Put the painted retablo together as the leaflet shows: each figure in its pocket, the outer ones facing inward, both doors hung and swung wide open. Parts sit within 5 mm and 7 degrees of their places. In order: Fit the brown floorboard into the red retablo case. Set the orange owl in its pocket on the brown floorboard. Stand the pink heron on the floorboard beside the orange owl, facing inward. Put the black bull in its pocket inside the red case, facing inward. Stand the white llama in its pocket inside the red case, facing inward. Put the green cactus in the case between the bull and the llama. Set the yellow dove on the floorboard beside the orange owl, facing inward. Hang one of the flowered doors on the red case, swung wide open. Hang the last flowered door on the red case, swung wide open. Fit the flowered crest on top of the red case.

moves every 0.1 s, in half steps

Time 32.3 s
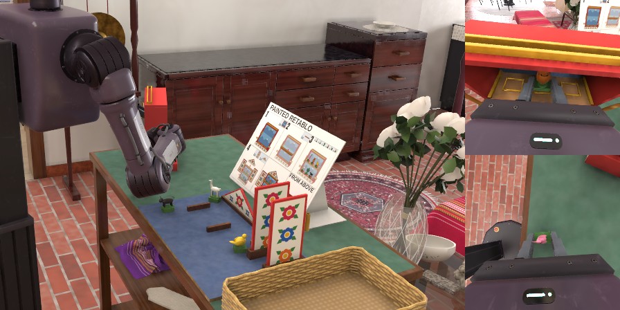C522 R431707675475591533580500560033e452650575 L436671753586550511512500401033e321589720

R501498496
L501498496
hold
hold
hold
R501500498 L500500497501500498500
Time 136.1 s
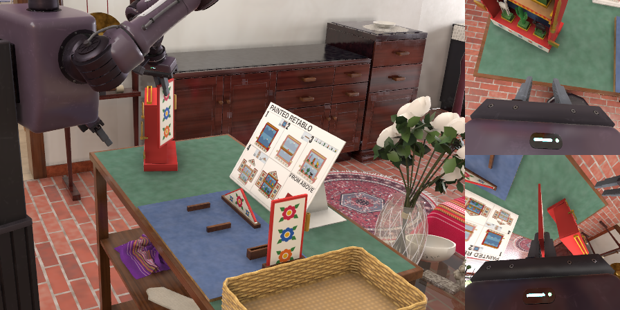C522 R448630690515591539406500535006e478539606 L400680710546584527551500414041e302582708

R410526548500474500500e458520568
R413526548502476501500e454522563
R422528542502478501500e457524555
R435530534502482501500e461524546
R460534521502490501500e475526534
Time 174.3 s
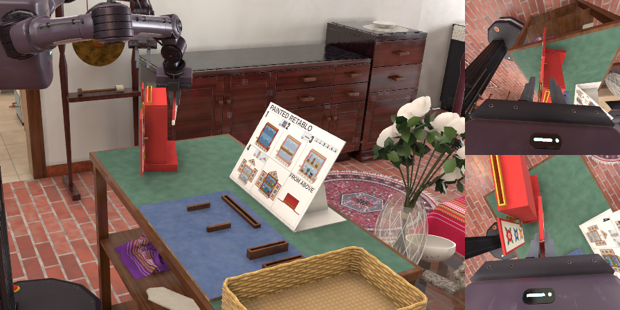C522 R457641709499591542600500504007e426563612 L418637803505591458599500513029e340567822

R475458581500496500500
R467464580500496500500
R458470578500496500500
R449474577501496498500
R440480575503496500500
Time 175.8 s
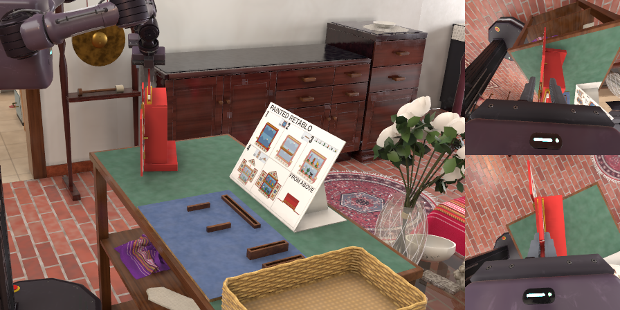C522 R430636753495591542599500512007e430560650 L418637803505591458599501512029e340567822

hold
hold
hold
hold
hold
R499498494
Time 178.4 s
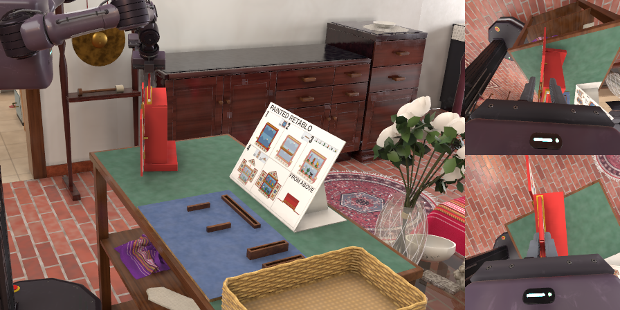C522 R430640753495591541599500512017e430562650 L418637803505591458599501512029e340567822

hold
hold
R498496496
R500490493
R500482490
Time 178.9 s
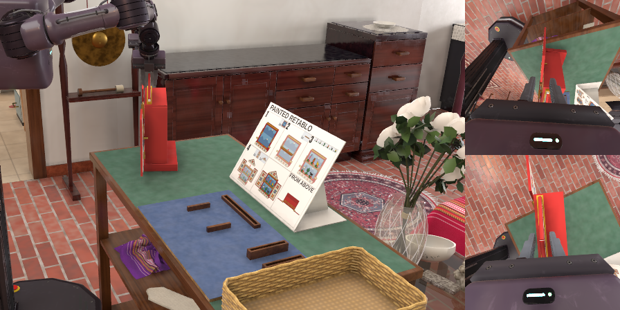C522 R430638753495591541599500512028e430561650 L418638803505591458599501512029e340567822

R500466483
R499452477
R493440475e491464481
R486434475
R478428476
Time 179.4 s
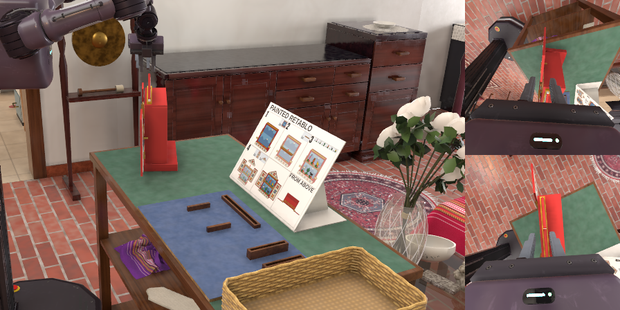C522 R429624747495591541599500512028e428554644 L418637803505591458599501512029e340567822

R470424480 L497498498
R465426484
R462432487
R471450492
R482470494
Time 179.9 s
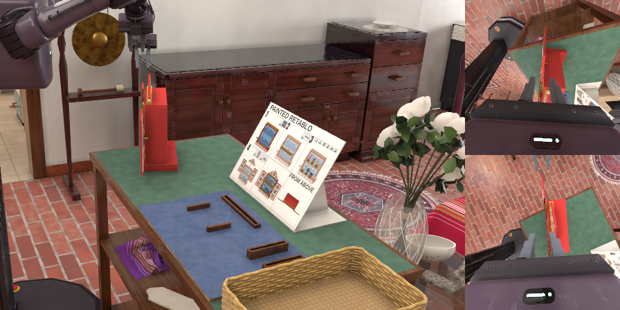C522 R421606744495591541599500512028e425545640 L417637803505591458599500512029e340567822

R491484496
R498494496
hold
hold
hold
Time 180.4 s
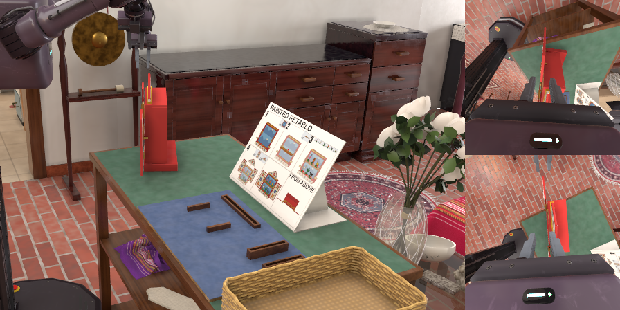C522 R420605744495591541599500512028e424544640 L418637803505591458599501512029e340567822

hold
hold
hold
hold
hold
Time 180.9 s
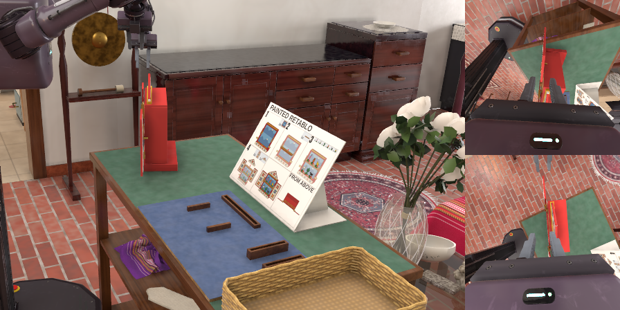C522 R420605744495591541599500512028e424544640 L418637803505591458599501512029e340567822

done
